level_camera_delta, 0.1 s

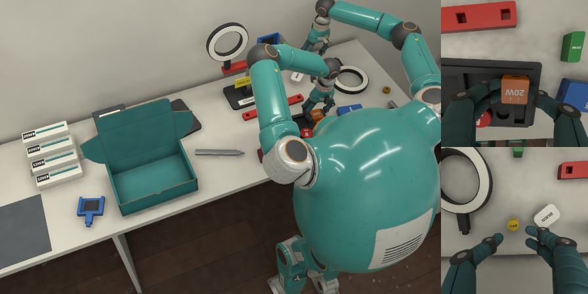R 375 1220 1328, -1 100 -1, -91 -1 -40, 36, tips 0 -27 146, 12 26 147, -12 26 146. L 362 1269 1071, 0 100 1, 96 0 29, 38, tips 0 28 145, 12 -27 146, -12 -27 146. Base. Camera 1307, 0 81 59, 100 0 0

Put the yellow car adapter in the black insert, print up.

R500501500500500500501t500500500i500500500m500500500 L500506500500500500486t500499499i500501499m500501499 B500500500
